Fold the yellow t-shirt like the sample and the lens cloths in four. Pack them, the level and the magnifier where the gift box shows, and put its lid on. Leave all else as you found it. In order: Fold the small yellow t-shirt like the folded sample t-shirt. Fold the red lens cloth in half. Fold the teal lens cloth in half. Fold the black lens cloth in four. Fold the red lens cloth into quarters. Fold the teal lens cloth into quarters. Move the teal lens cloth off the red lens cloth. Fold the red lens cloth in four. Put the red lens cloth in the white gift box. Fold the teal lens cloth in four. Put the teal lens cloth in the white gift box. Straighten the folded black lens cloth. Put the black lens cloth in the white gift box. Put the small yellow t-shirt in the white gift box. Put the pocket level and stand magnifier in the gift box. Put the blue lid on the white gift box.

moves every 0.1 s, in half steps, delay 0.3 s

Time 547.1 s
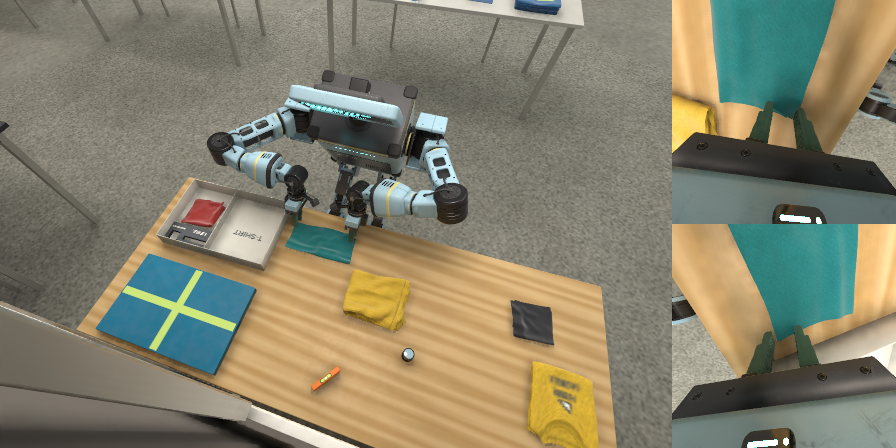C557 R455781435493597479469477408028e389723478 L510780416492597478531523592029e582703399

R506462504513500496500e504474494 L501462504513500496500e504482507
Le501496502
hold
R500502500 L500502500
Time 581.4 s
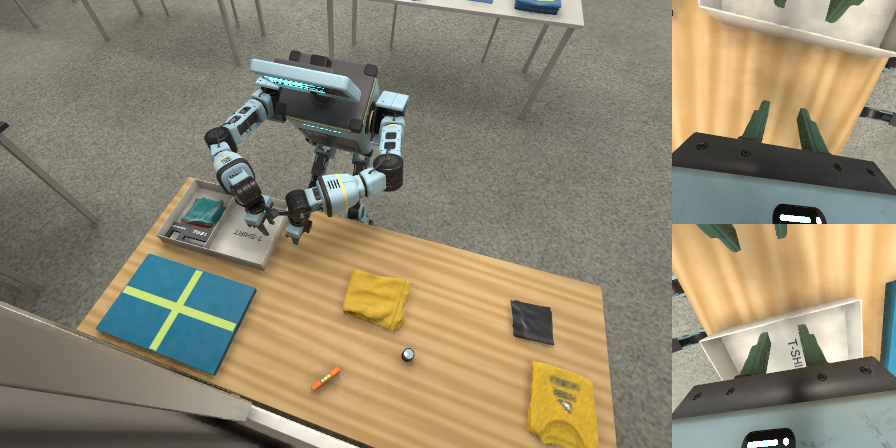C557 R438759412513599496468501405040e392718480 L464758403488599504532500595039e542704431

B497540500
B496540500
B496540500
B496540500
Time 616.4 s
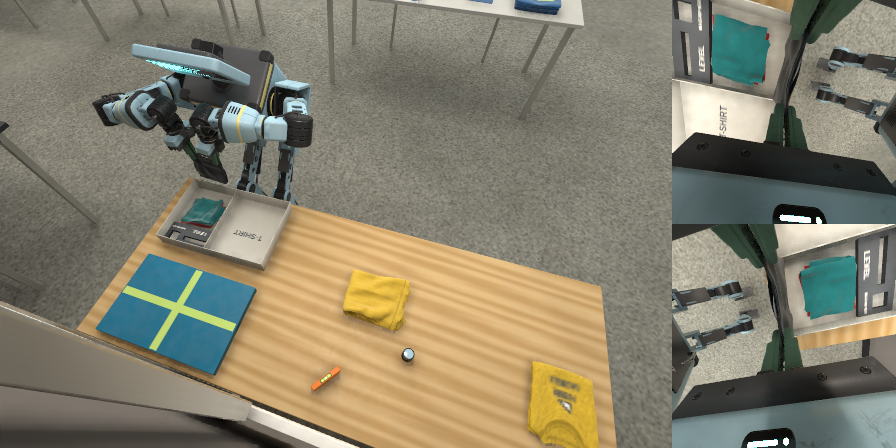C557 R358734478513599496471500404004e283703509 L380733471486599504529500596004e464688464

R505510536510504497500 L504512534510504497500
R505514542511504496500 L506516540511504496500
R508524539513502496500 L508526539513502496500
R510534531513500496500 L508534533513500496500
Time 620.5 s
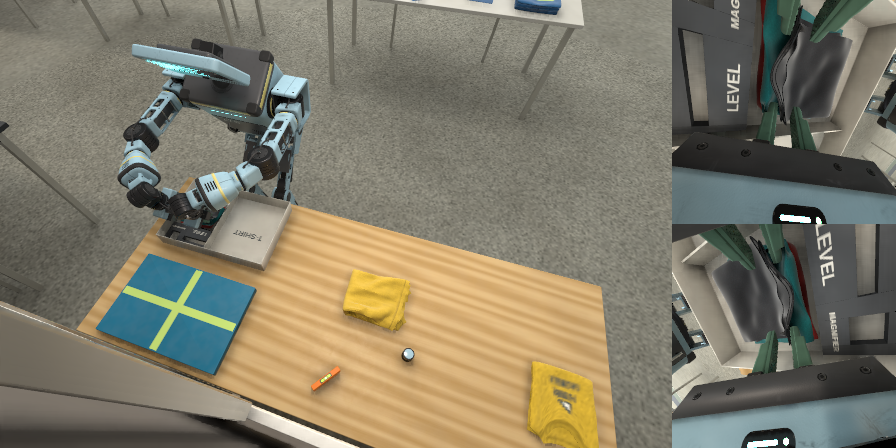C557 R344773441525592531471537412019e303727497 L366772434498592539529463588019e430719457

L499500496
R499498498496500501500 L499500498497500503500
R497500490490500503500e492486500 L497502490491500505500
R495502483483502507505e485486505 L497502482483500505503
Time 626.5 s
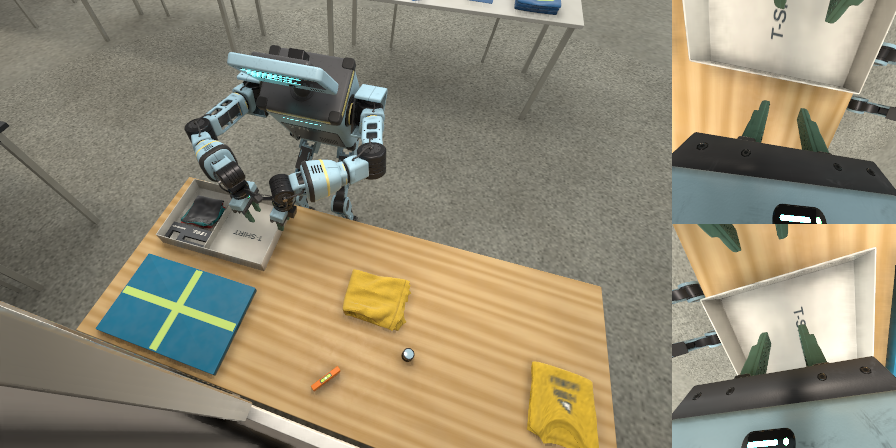C557 R422756424513599495469500405039e368715489 L448755415487599504531500595040e524703443

B494540500
B494540500
B495540500
B495540500
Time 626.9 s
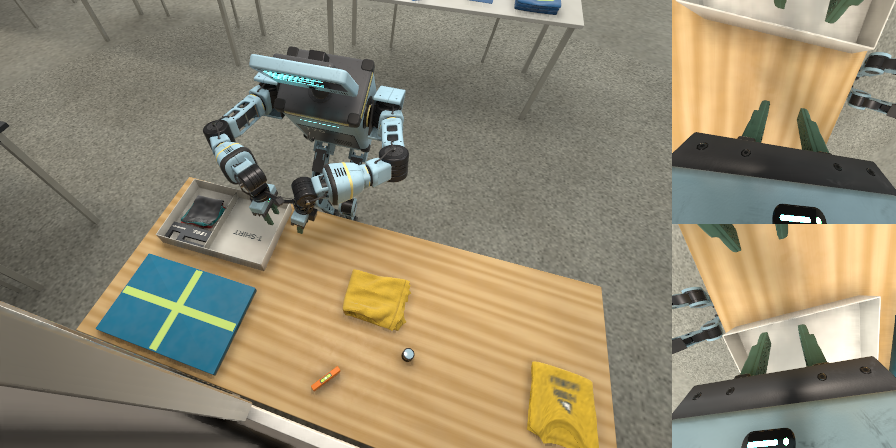C557 R440756421513599495469500405039e386715487 L466755412487599504531500595040e542703440

B494541500
B494541500
B494540500
B495539501
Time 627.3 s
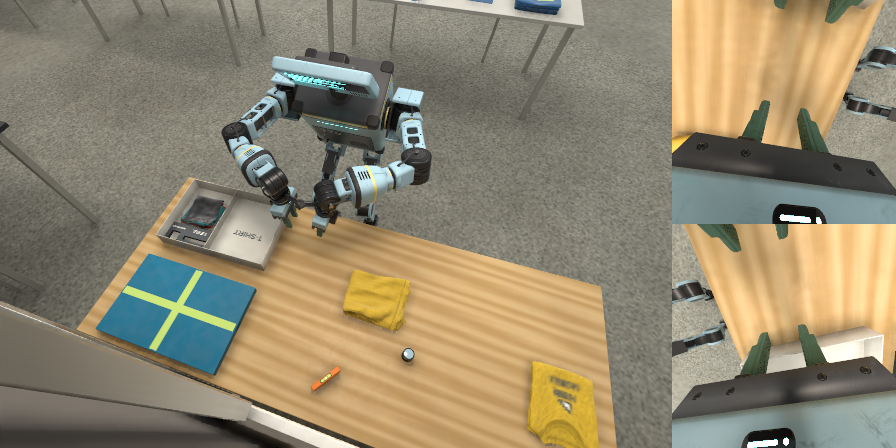C557 R457756418514599495469500405039e404715483 L483755409487599504532500595040e560703437

B495538500
B495538500
B494537500
B494536500
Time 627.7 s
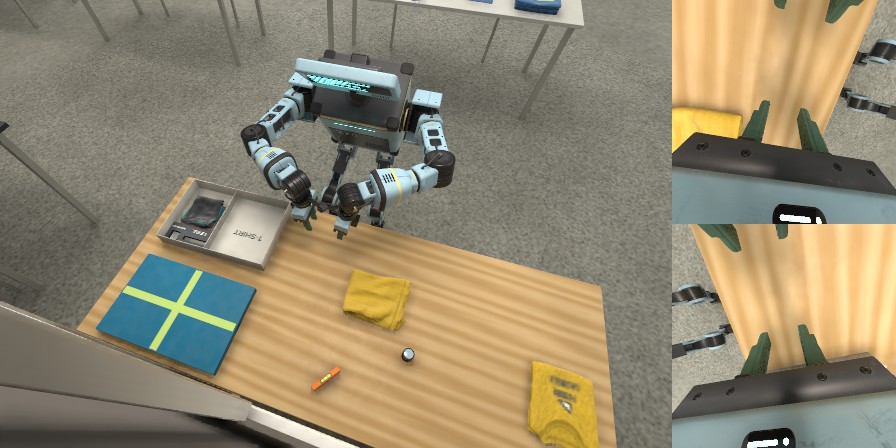C557 R475756415513599495469500405039e422715480 L501755406487599504531500595040e578703434

B495536500
B495535500
B495534500
R500500500 B495534500
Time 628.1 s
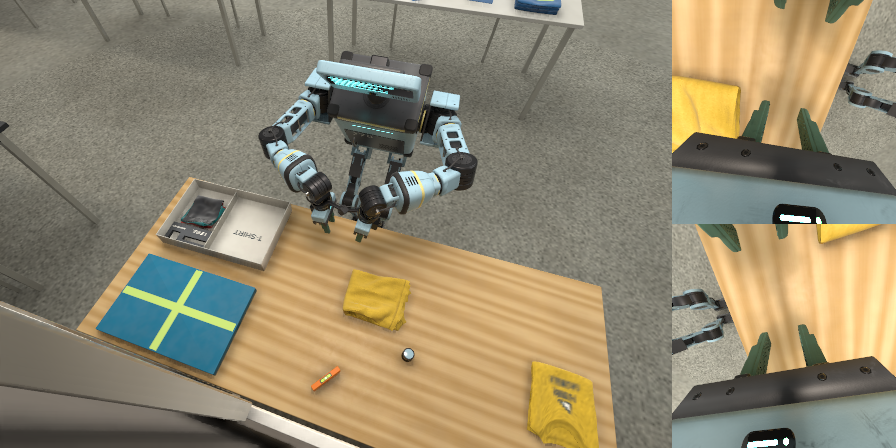C557 R493756412513599495469500405039e442715477 L520755403487599504531500595040e598703431

B496533500
B496531500
B496530500
B496528500
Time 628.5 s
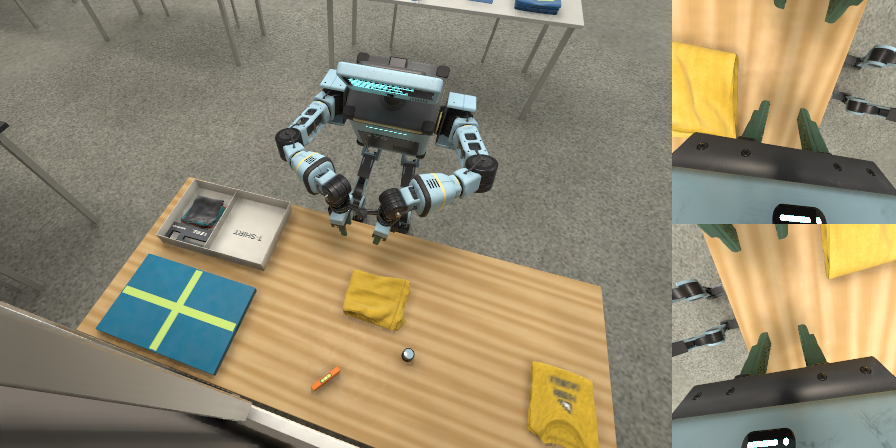C557 R506756410513599495469500405039e453715475 L533755401487599504531500595040e609703429

B496527500
B496526500
B496525500
B497523500
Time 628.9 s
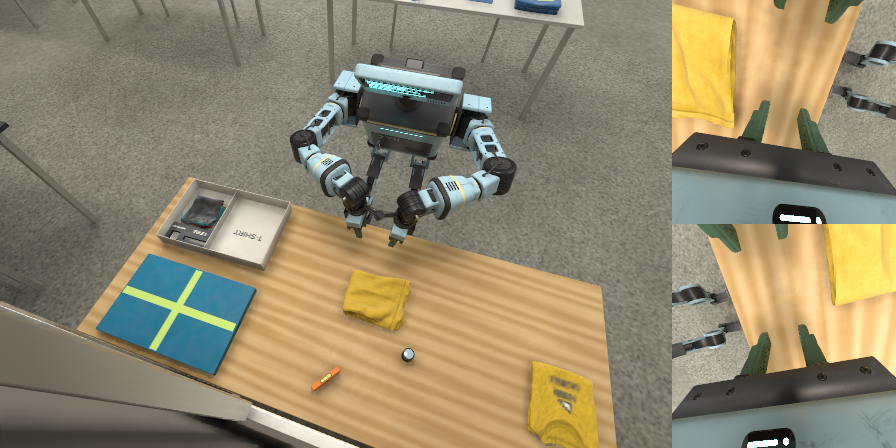C557 R519756407513599495469500405039e466715473 L546755399487599504531500595040e622703427

B497522500
B497521500
B497519500
B498517500
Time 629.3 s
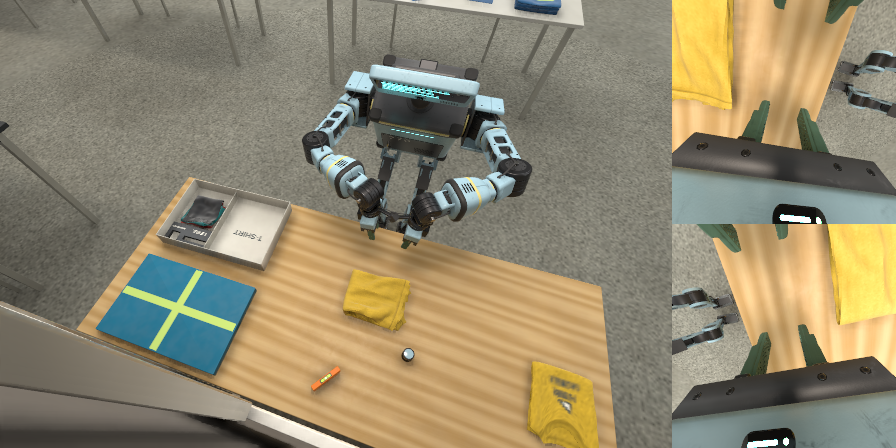C557 R530756406513599495469500405039e477715471 L556755397487599504531500595040e633703425

B498515500
B498514500
B498513500
B498511500
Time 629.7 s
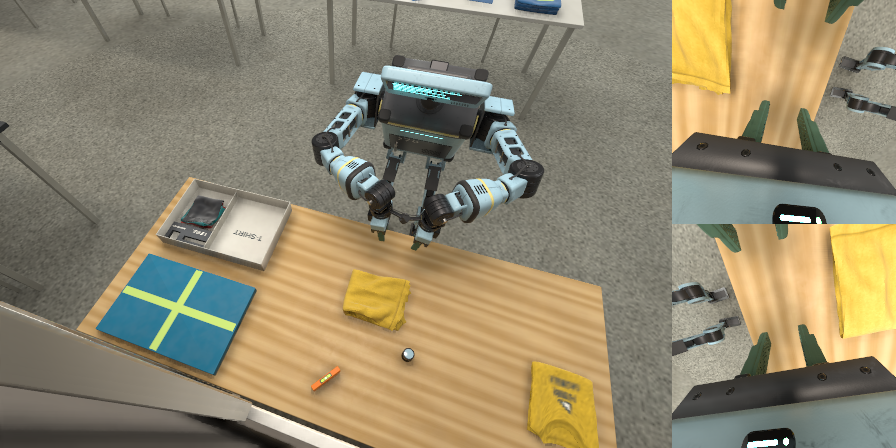C557 R538756404513599495469500405039e486715469 L564755396487599504531500595040e642703424

B499509500
B499507500
B499505500
B500504500
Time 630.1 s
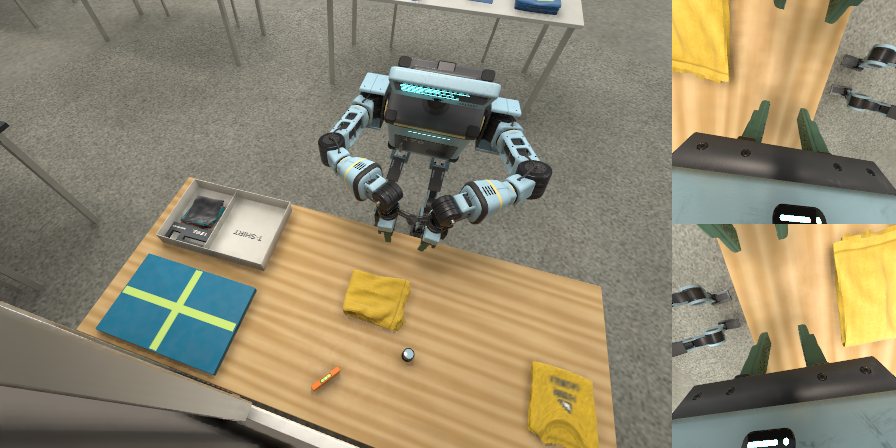C557 R543756404513599495469500405039e492715469 L570755395487599504531500595040e648703423

hold
hold
hold
hold
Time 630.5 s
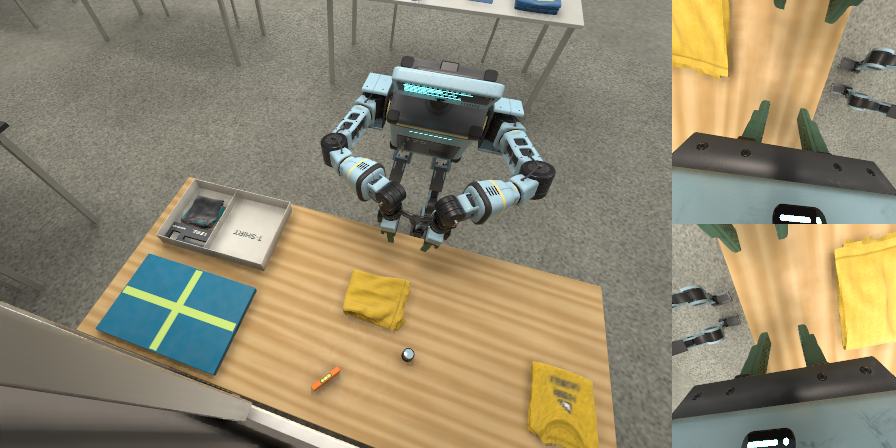C557 R545756403513599495469500405039e494715468 L572755394487599504531500595040e650703422

hold
hold
hold
R487504485494500502496 L489504485494500502496
R473508468489500505489 L475506468489500504488
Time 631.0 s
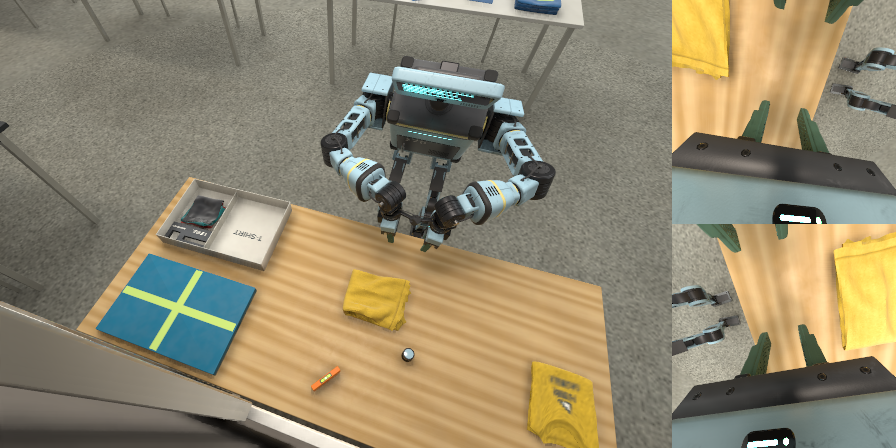C557 R545756403513599495469500405039e494715468 L572755394487599504531500595040e650703422

R457512450483502507500 L459512450482500503500
R447514437478502509492 L451514436476500505493
R441514430476500510500 L446516429475500506500e445508506
R441514430474500512493 L446514427473498506492
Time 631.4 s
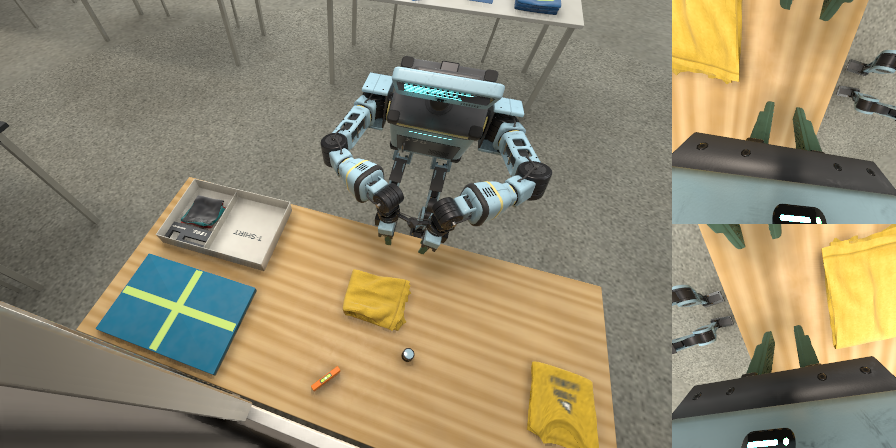C557 R541757398511599490469494405028e494715468 L568756390485599498531506595028e648704422

R441514430474502512500 L446512429473498506500
R441516430474502510494e500506500 L446516429473500506495
R446522429476502510500 L450520427475500506500
R451526431478500509495 L453528429477500507494
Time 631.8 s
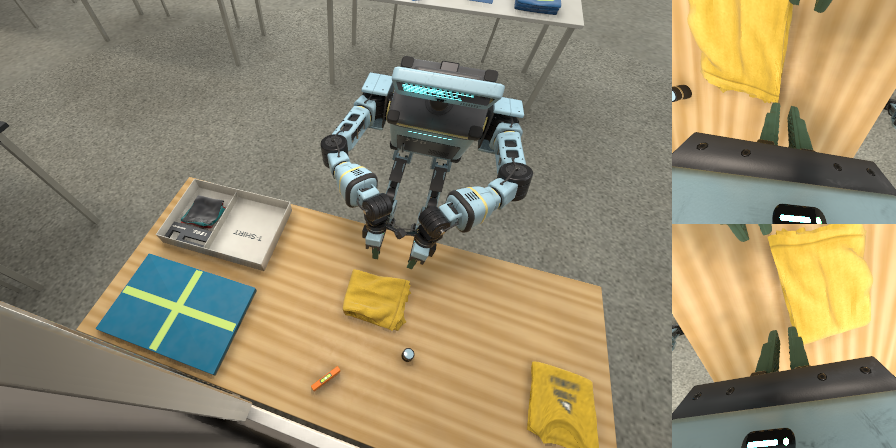C557 R528760383503596473470475408013e494717468 L556759374481596480530525592013e635706423

R465534440481500506500 L461534437479500507500
R471536446483500505500 L471538446483500505500
R481540460489500504500 L479538460489500504500
R491542478494500502500 L489540478
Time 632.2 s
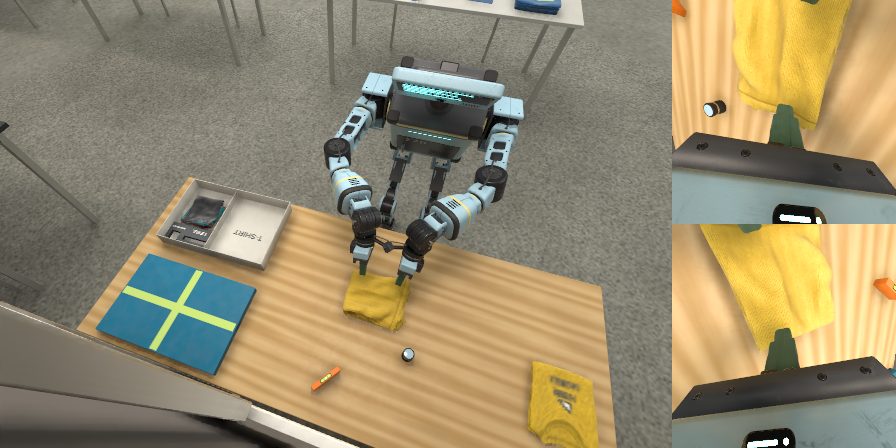C557 R516766367496590456472457414000e497721466 L545765358476590462528543586000e617716428

R497532490 L495534491
R499514498
R502502499
hold
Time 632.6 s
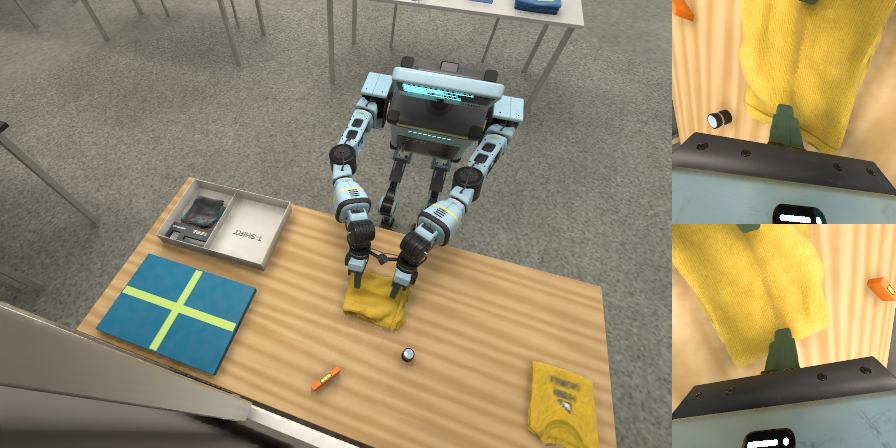C557 R513774361495587451473452417000e501726464 L542773352475587458528548583000e605724435

hold
R500504500 L499506498
R500510500 L500510500e504504499
R500516500 L500516500e503506501
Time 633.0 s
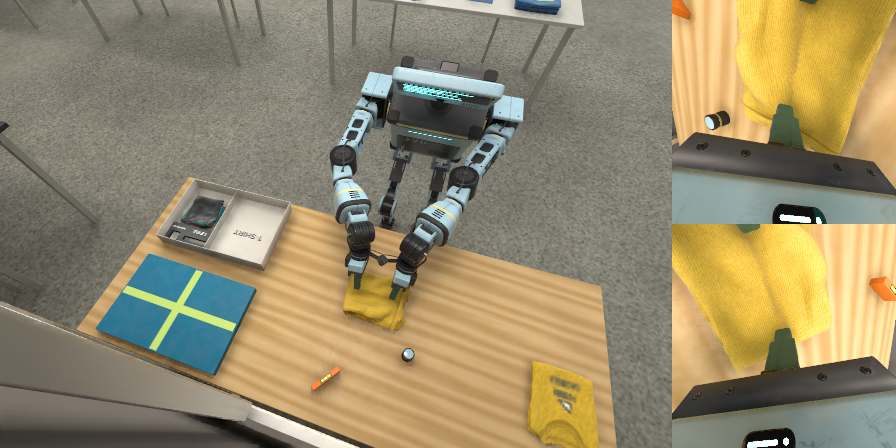C557 R514775361495587451473452417000e502726464 L542773352475587458527548583000e604725436

R500520500 L502518499e497510503
R500518500 L500516500
R500512500 L500512500
R500506500 L500506500
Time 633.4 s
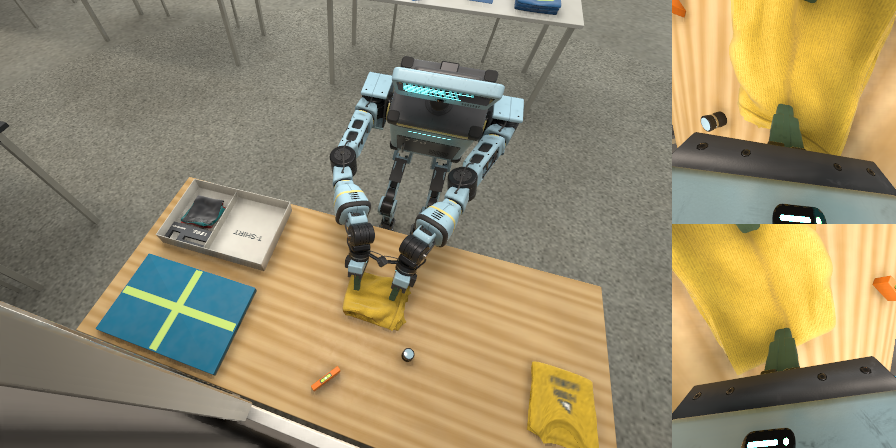C557 R514778361495587451473452417000e502728464 L542776352475587458527548583000e603726436

hold
hold
hold
R500502500 L498504501e508498498
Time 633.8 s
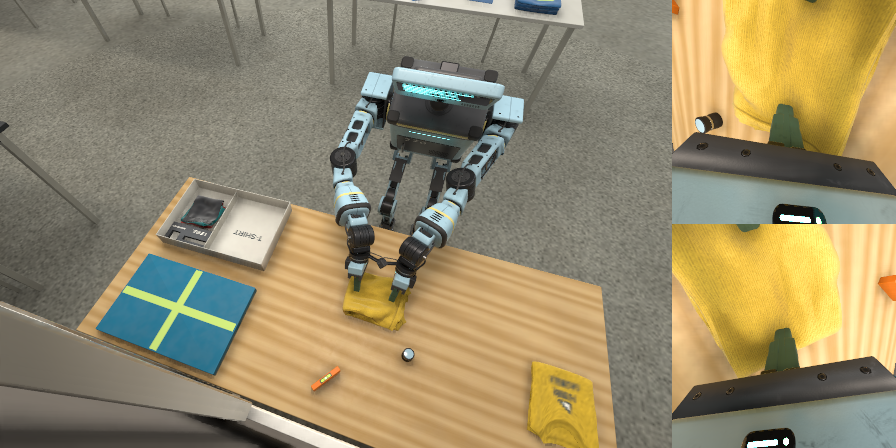C557 R514779361495587451473452417000e502729464 L542778352475587458527548583000e603727437

R500506500 L500506500e508500498
L502504499e504500501
Le503500501
hold
hold
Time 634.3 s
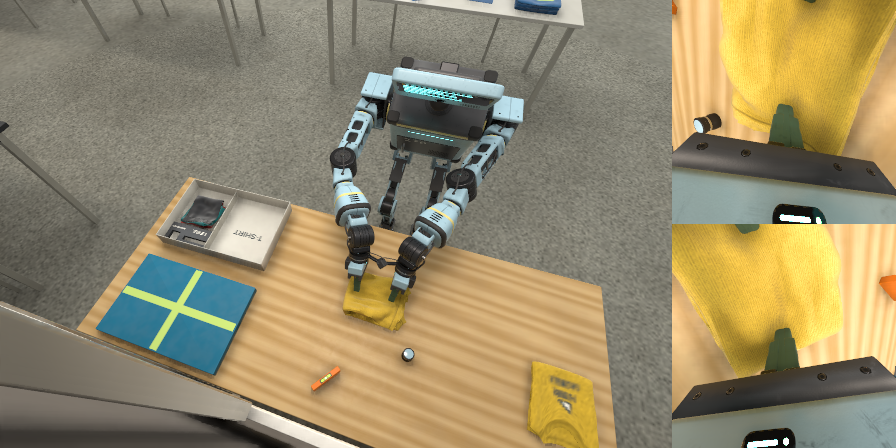C557 R513780361495587451473452417000e502729464 L542778352475587458527548583000e604727436

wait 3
R500504500 L500502500
R500506500 L499506498
hold
hold
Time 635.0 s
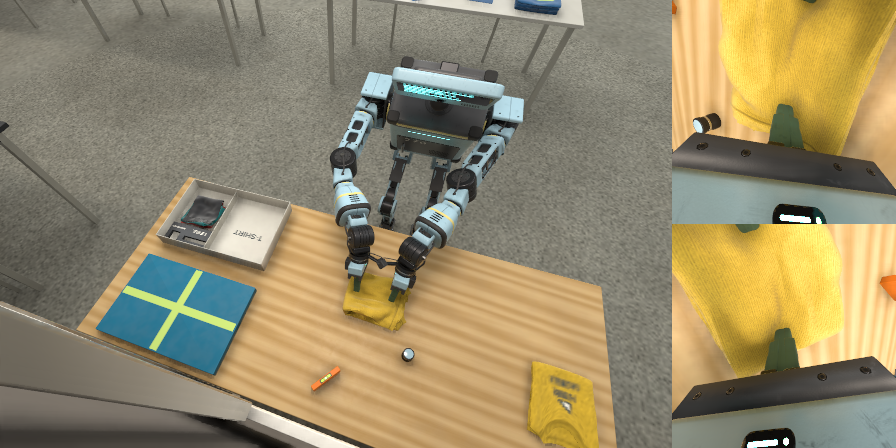C557 R514780361495587451473452417000e502729464 L542779352475587458527548583000e604727436

L500502500
hold
hold
R500504500 L500504500
R500506500 L500508500e508498498
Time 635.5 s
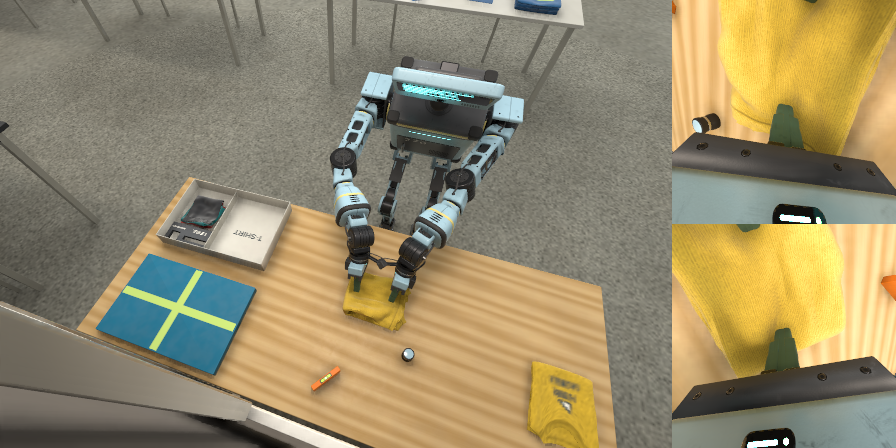C557 R514781362495587451473452417000e502730464 L542779352475587458527548583000e603728437

R500506500 Le509498495
hold
hold
hold
R502504499503496501500 L504506505503496501500
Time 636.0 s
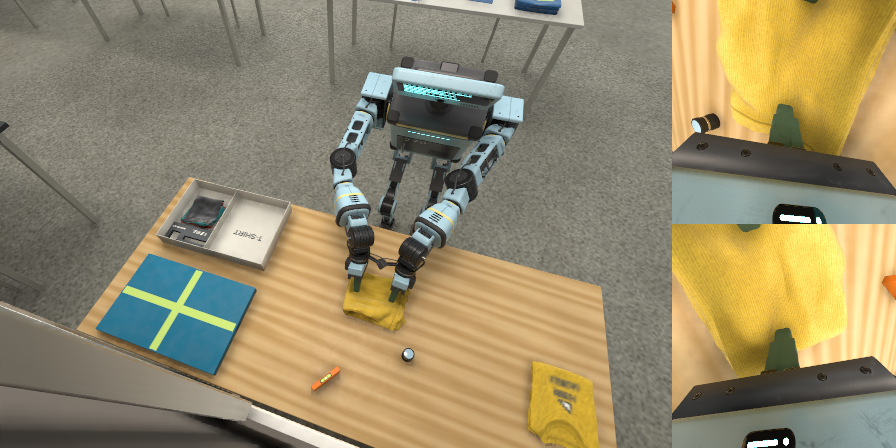C557 R514781362495587451473451417000e501730464 L542779352475587457527549583000e604728436

R503504501503492503500 L505504511503492503500
R506504505504488505500 L508504520504488505500
R507504508506484506500 L511502528506484506500e548460473
R507506508509482508500 L511502530509482508500
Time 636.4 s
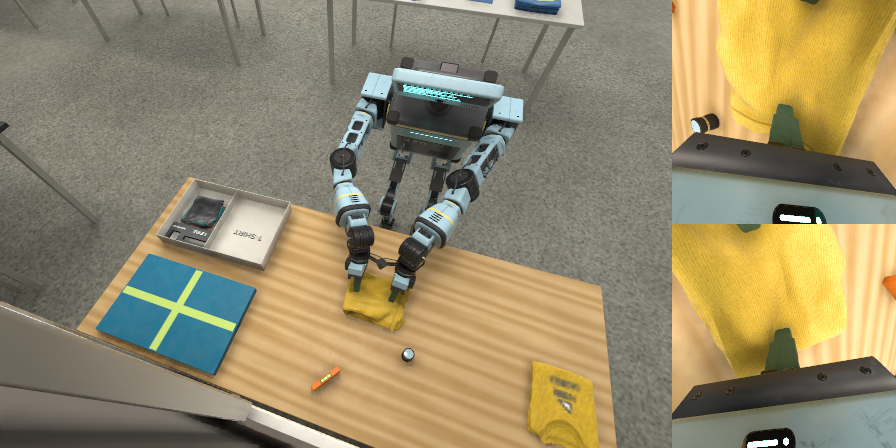C557 R514781362495587451475452416000e502730464 L542779353475587457525548584000e609723432

R509506508509482508500 L511502530509482508500
R509504508507482508500 L513502529508482506500
R509506508507482508500 L511502530508482506500e528484489
R511506509509482508500 L509502529506482506500e529488491
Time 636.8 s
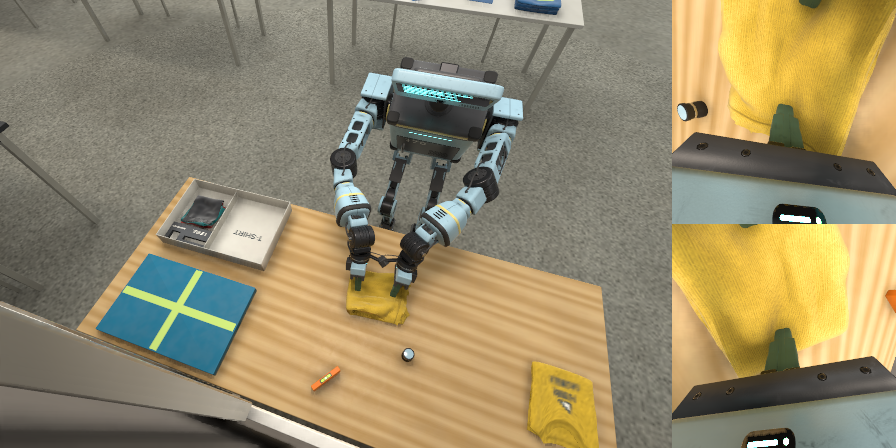C557 R515781363496589455487455412000e503730464 L544779358475587458512546588000e618715428

R511506509508480506500 L509502529506482506500e522480495
R511506509506480506500 L509500529506482506500
R509506508506482506500 L508502527508482506500
R508506506506486506500 L507502521506486506500
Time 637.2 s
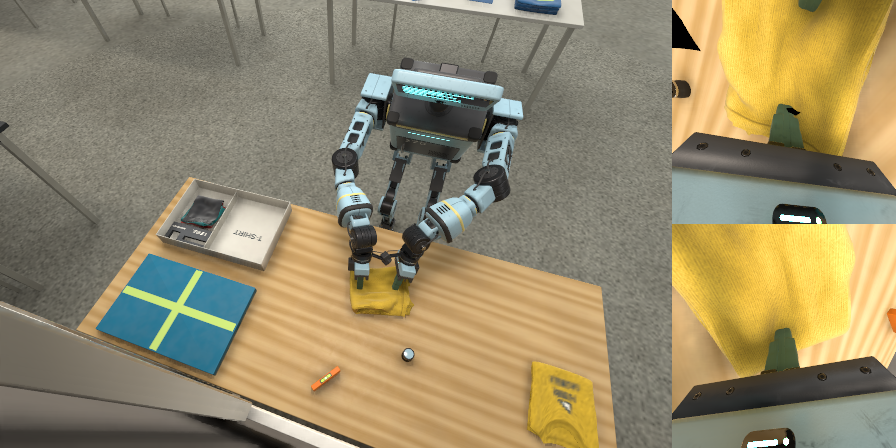C557 R517781365497591459502459409000e504729463 L547779365476588459497541591000e624710426

R508506504506490505500 L505500515504490505500
L502502508
R503506503502498499500 L501502502
hold
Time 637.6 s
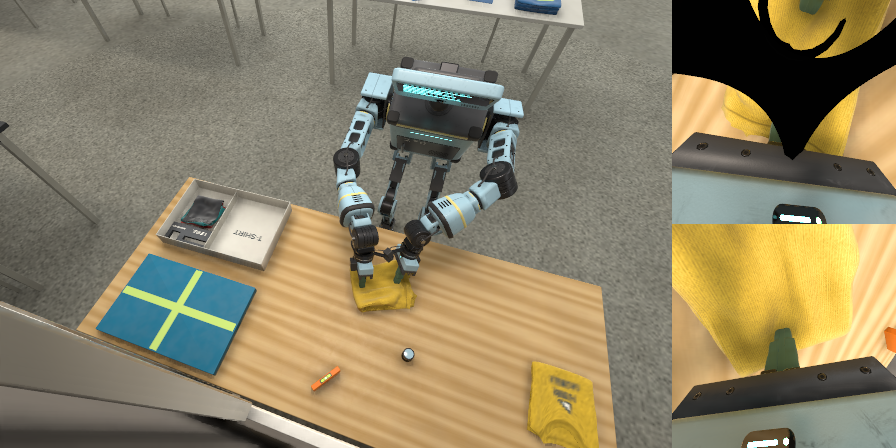C557 R518781366497592462514462408000e505729463 L548780370477589460485537592000e626708426

hold
R503504501503494501500 L502502508503496501500
R508504504503490503500 L505504515505490503500
R511506507506486505500 L505504522506484505500
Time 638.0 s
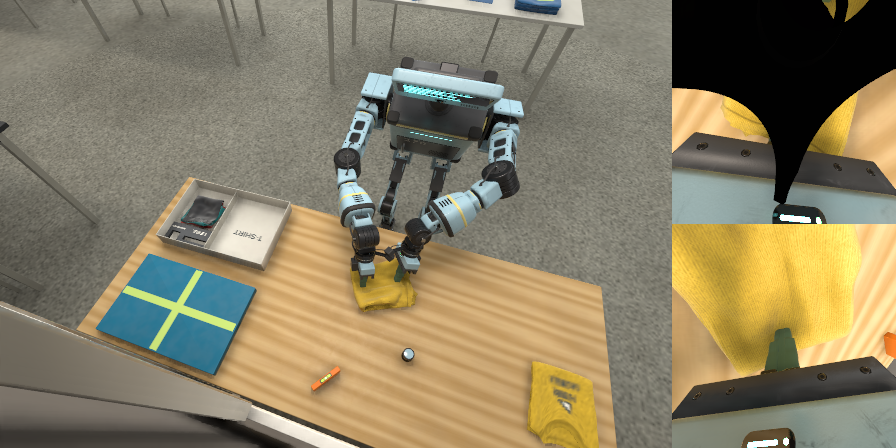C557 R519781366498593463516464408000e505729463 L549780371477589460483537592000e626707426

R513506508508482506500 L506504527506482505500e513498496
R516506510508478506500 L506502532508480506500
R516506510506478506500 L508504531508480506500
R516506510506478506500 L506504532506478506500
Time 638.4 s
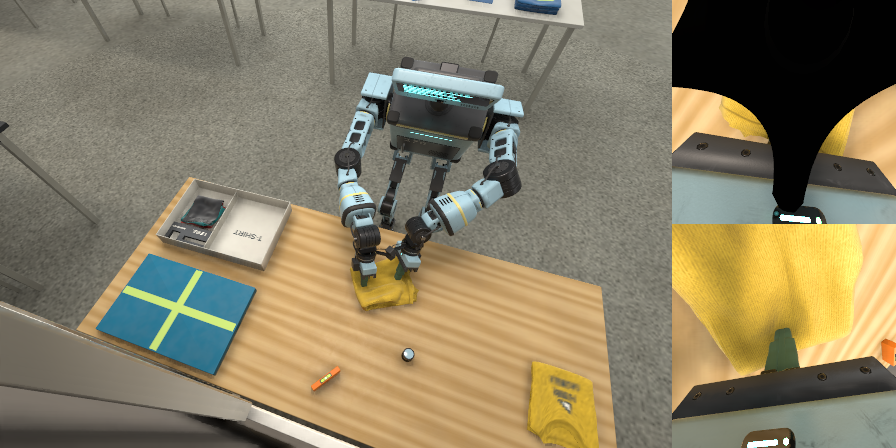C557 R520781367498593464523466409000e506729463 L549780374478589461476534591000e627705426

R516506510509478508500 L506502532506478506500
R518506509508478506500 L506502532508480506500
R518506511508480506500 L505502530508480506500
R520506511508478506500 L503502530508478504500
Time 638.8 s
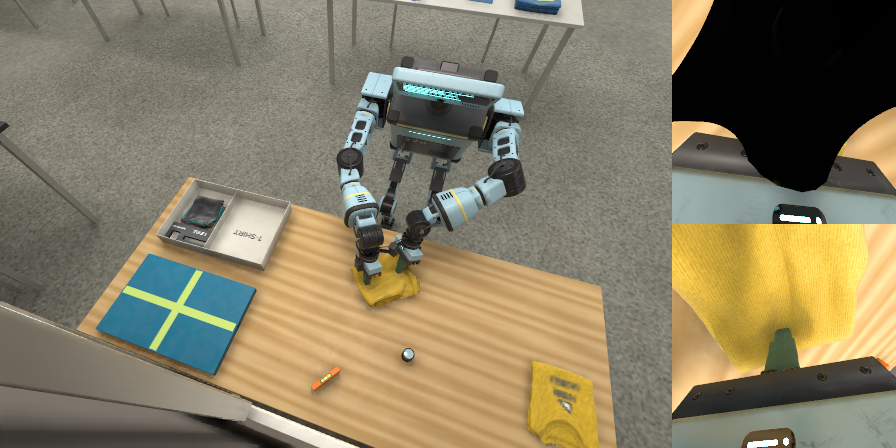C557 R523782369499595469541473413000e509728462 L551780381479590462459527587000e631703425

R520506511506478506500 L503502530508478504500e496482508
R518506511506478505500 L503504530506480506500e497486505
R519506513508478504500 L503502530506480505500e499488504
R521506512508478504500 L503502529508478504500e499490504
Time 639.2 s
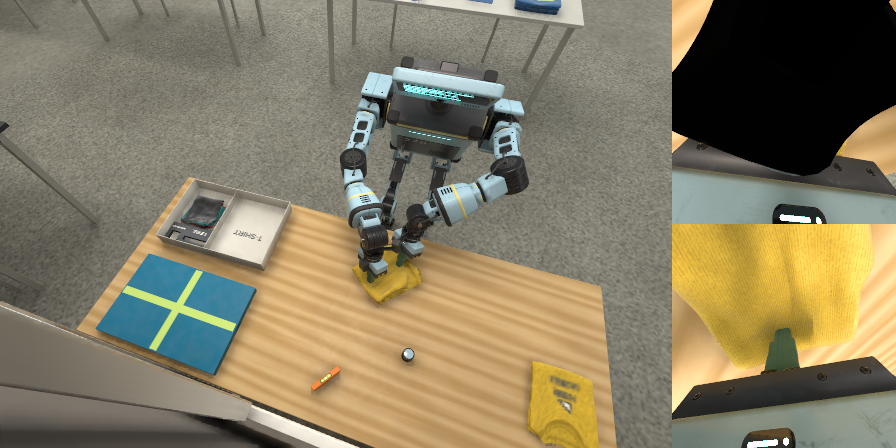C557 R527782371498597474554479418000e511727461 L552780387481591464446521581000e631701426

R521506512508478504500 L503502529508478504500
R523506512508478504500 L503502529508480504500
R523506514506478505500 L503502529506480505500
R523506514506478505500 L502502527506478505500
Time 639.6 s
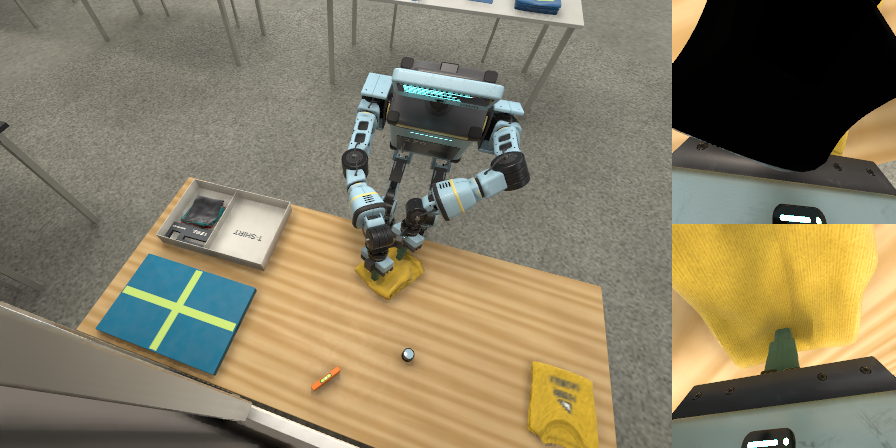C557 R530782374499598478567485427000e512727461 L553780394483592465433515572000e631698427

R521506514508478504500 L500502527508478504500
R523506514508478504500 L500502527508480504500
R523506514506478505500e508494498 L501502525505480503500e492490507
R524506516505478503500 L501502525505478503500e490488507
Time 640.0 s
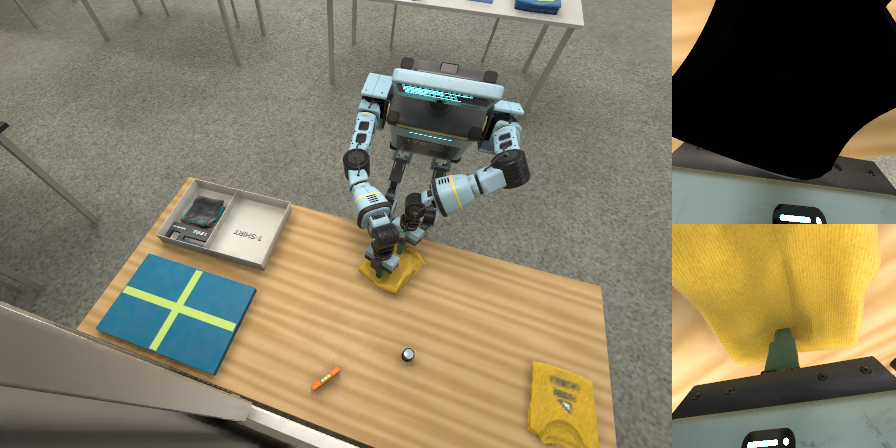C557 R535782376498598482578491439000e514727460 L554781400485593467421509561000e630696428

R524506516507478502500 L500504527508478504500e491494505
R524508516507478502500 L499504525507478502500
R524508518507478502500 L501502525505480503500
R517506516505482503500 L500502521505484503500
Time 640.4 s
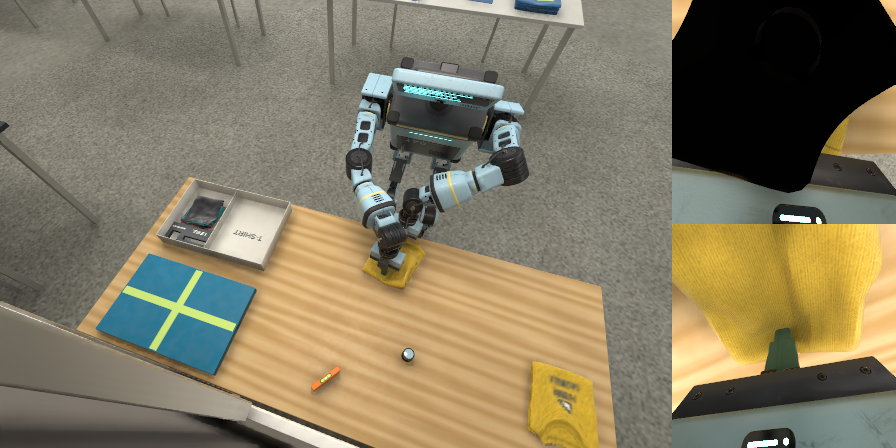C557 R540782380498599487589496454000e516726460 L554781406488594469411504546000e628694429

R514506510504486501500 L500502513504488501500
R508506506 L500502506503494501500
hold
R503506501 L500502500500500500500
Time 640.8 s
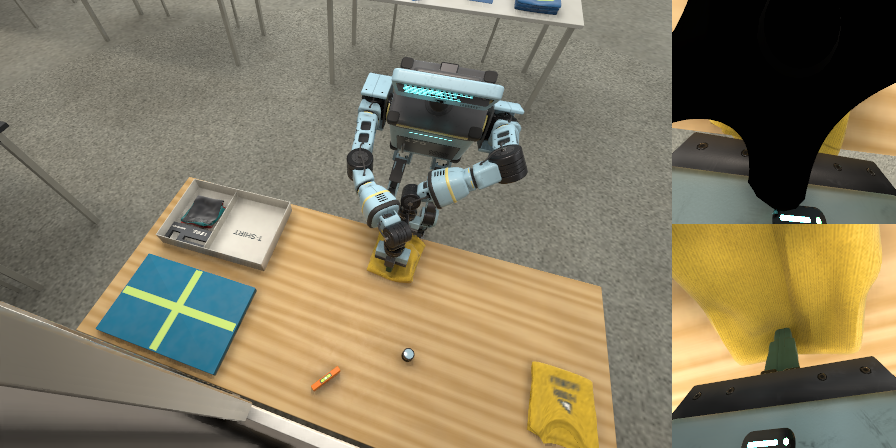C557 R544782383497600491594500467000e517726460 L554781411490595472406500533000e627693430

hold
R503506501 L500502500
R504506507502498499500 L502502506502498499500
R509506514504496499500 L504502513504498499500
R511506522506496498500 L505502522506496498500
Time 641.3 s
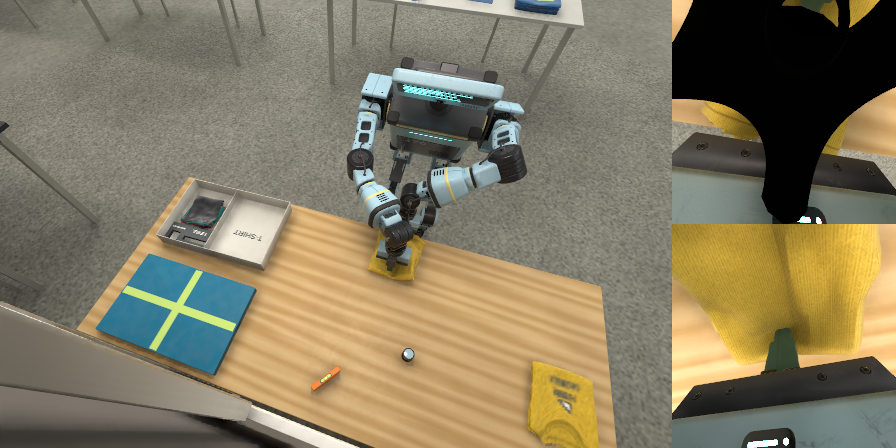C557 R544782383497600491595500468000e517726460 L554781412491595472405500531000e627693430

R513506527508494500500 L506502527508494498500
R513506529508494500500 L507502529508494498500
R513506529508494498500 L507502529508494500500
R512506524508496498500 L506502525506496500500e499494503
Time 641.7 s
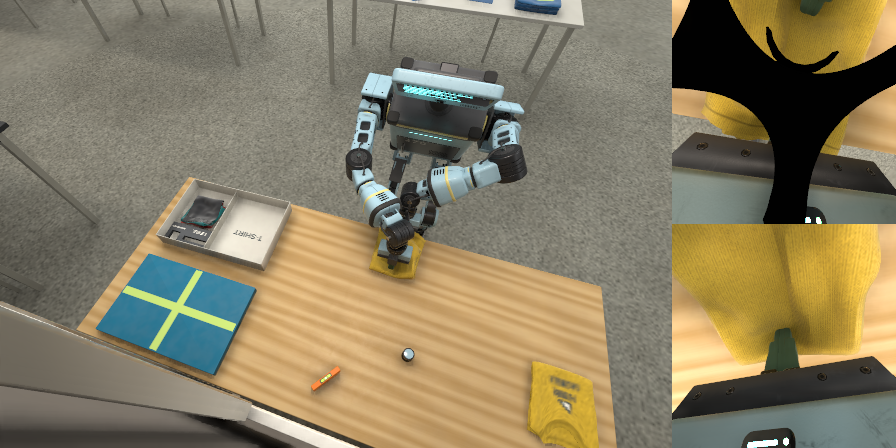C557 R546782386498600493596500470000e515727460 L555781415492596474404500529000e627693430

R507506517506496498500 L503502518506498498500
R505506511
L501504502
hold
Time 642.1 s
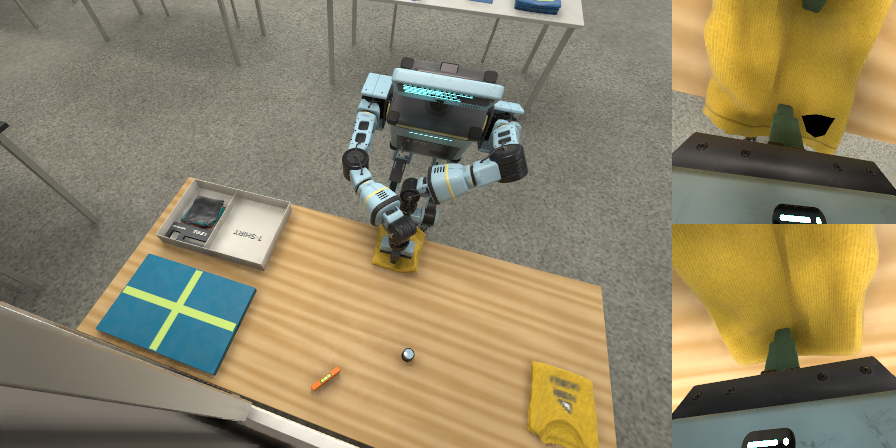C557 R548782392498600499597501475000e512727461 L556781421493597479403499525000e627692430

hold
hold
L500502500
hold
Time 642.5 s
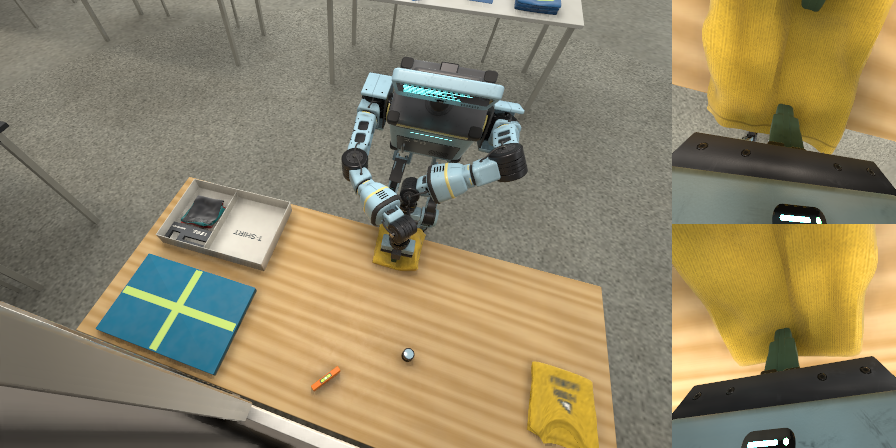C557 R549783393499600499597501476000e512727461 L556781422494598480403499525000e627692430

hold
R503486501 L500482500
R501468502502502499514 L502462499500500500514
R497456505497512499507 L506452500496510499507e523482501
R490456509493522498507 L511454503491522499509e532488496
R485460511491528497500e456476514 L515460502491528499500
R485468511489532497507 L517466501489532499504
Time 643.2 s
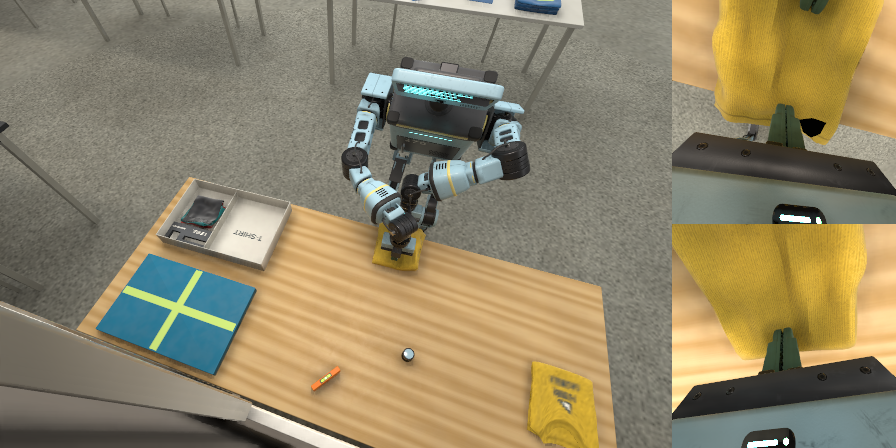C557 R549777393499600499596501472008e511724461 L557775422494598479404500528014e630689430

R485472513489532499500 L518472503489534497500e534494496
R486476517489532497504 L518476505489532497504e535506491
R490482522486532496500 L518484503488530495500e526500496
R494490529486532496505 L516490503487530493504
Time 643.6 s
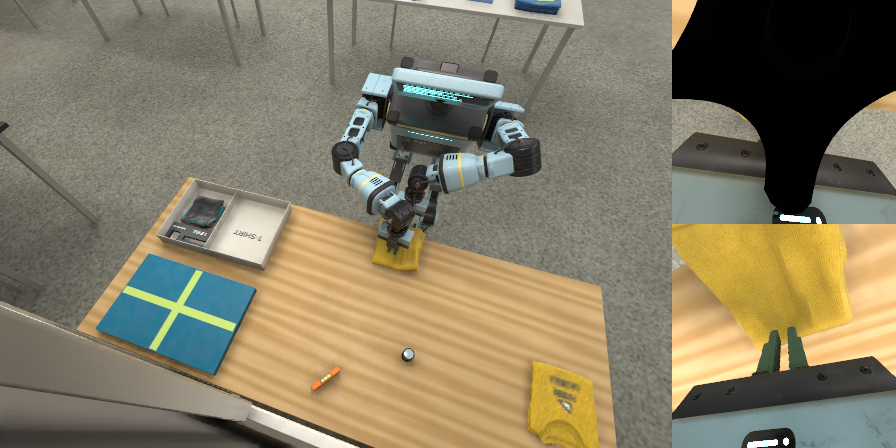C557 R546770395500600492588496453012e503721463 L560768422490596473412503547012e636686430

R496494533486532496500 L516494505487530492500
R496494533486530494504 L516496505487530492505e516496499
R496494533486530494500 L518496505487530492500e518502497
R494496533486532494504 L518494505487530492504e522504495
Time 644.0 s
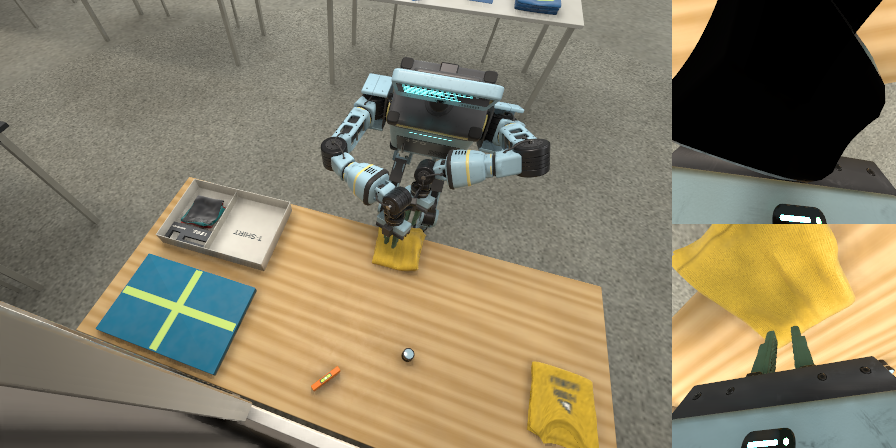C557 R544767401499598481574488434021e494720468 L564764423487594468426512566020e642686429

R495496531486532496500 L516494505487530493500e520502498
R495494531486532496504 L514494506487530493504e519498500
R496494533486530494500 L516494505485530492500e520506496
R494496533484530495504 L516496505485530492504e520516492
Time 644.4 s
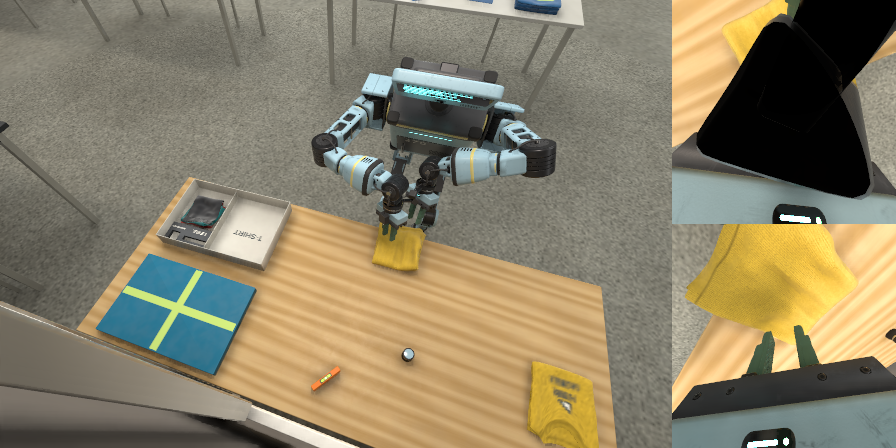C557 R543765408497595470556476421029e485720473 L568763424484591461444524579029e646686429

R499502536483530493500 L512504505484528488500e509506495
R506508538482528491504 L510508505483526486504
R506510540482528489500 L507510508481526485500
R509510541481528487505 L507510508481526485504
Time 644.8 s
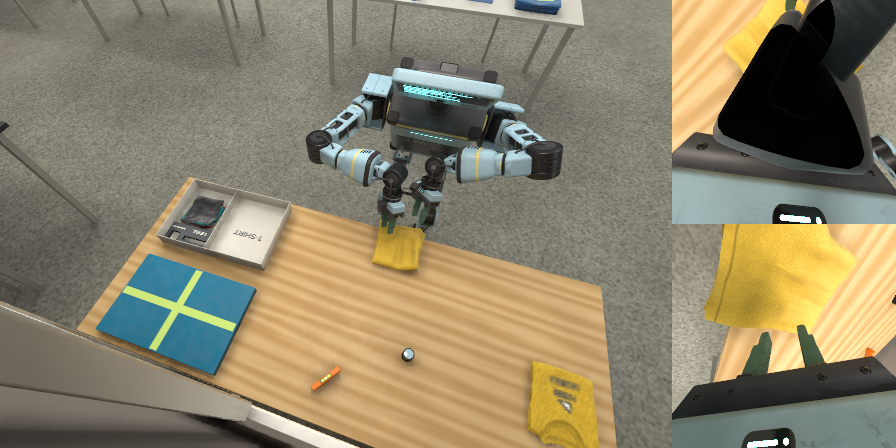C557 R542764415493591459535464414037e480720477 L571762426480587456465536586037e651687428

R509510541482526489500e490512509 L508510506481524487500e489504499
R506512540482526489504e495512506 L508510506481524487504e493520492
R506510540482528489500 L509512508481524485500e489514493
R506512540482528489504 L507512508481524485504e482498502
